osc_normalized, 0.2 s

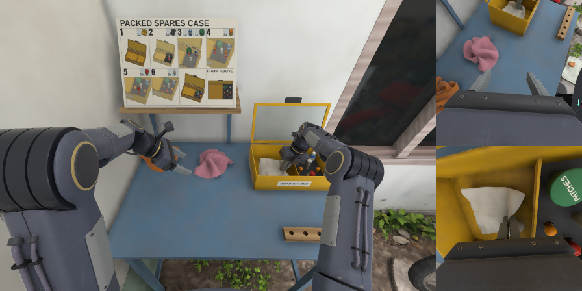R 639 -307 38, 0 25 -97, -1 -97 -25, 3. L 514 122 206, 22 -60 -77, -94 -35 0, 79. Base. Head 0 41. Camera 58 0 697, 75 0 -66, 0 -100 0

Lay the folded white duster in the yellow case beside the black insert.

[0.007, -0.005, -0.011, -0.083, 0.001, 0.001, 0.69, 0.000, 0.000, 0.000, 0.000, 0.000, 0.000, -0.44, 0.000, 0.000, 0.000, 0.000, 0.000]
